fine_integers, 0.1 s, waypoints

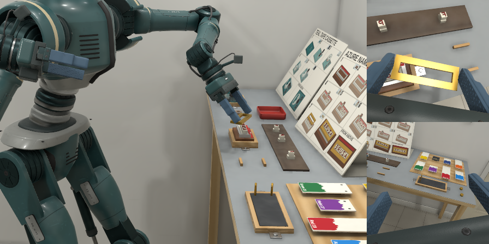R 290 -345 315, 82 53 -24, 57 -72 39, 110. L 470 192 107, 65 -1 -76, -1 -100 0, 91. Base. Camera 930 -1292 554, -38 88 -29, 91 40 3
28959,-34527,31540,-21125,-11261,-18758,11000,46961,19243,10672,29416,-82,10918,9104,0,0,0

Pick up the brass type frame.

28977,-34543,31514,-21139,-11250,-18750,11000,45465,21536,9974,30034,2764,11056,7856,-2,19,2
